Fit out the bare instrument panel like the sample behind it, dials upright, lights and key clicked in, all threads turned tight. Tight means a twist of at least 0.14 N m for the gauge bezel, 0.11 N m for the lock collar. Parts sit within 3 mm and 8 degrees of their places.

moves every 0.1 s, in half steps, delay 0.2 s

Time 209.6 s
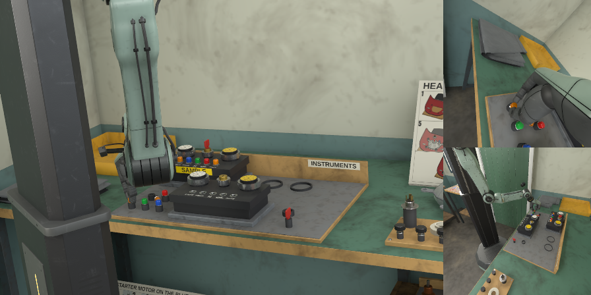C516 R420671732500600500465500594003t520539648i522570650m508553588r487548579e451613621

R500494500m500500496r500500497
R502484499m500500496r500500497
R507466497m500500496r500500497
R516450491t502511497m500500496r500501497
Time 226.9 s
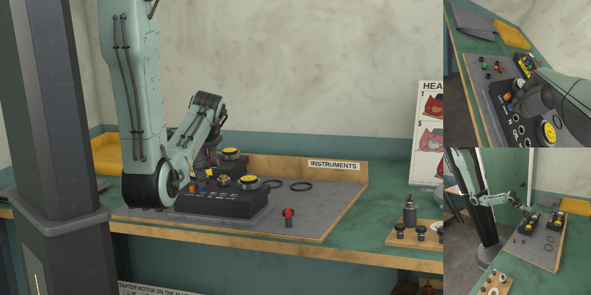C516 R472656704500600502484498599000t519551649i522565650m508554576r487551567e454615595

Rt502514495
R502534495
R501518497t501506497i501493497m500500502r500499503
R500498500t501493499i500504499m500499504r500497507
R497484503t501483500i499511500m500498511r500498508
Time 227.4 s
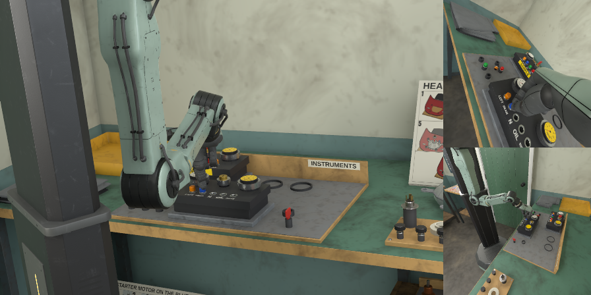C516 R472656704500600502484498599000t519552649i522566650m508554576r487551568e454615595

R487472506503502501500t501484501i499511501m500499507r500499507
R458478514510504502500r500500506
R430496524514504503500t500496500i499503500m500500503
R419506529519504505500
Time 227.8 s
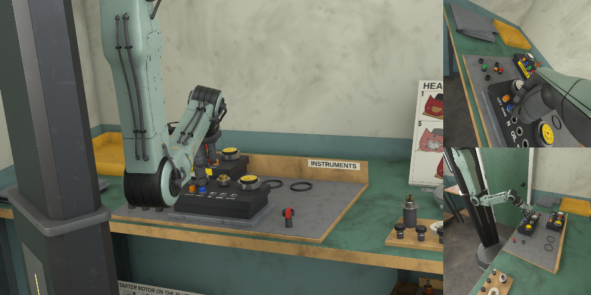C516 R470652705500600502486498599008t520537649i521576650m508553585r487549577e454615594

R420510531524504505500
R422512527525504507500m499500502
R424514526525504507500
R430514524522504506500
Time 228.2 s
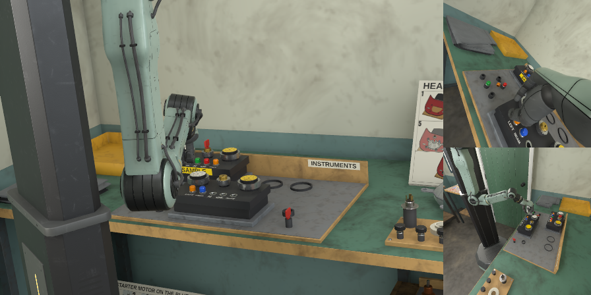C516 R450653713497598519489481598011t520535649i520578650m508552588r487549580e454615588

R437514521518504505500
R453510518512502503500
R467506514508500503500
R478504510
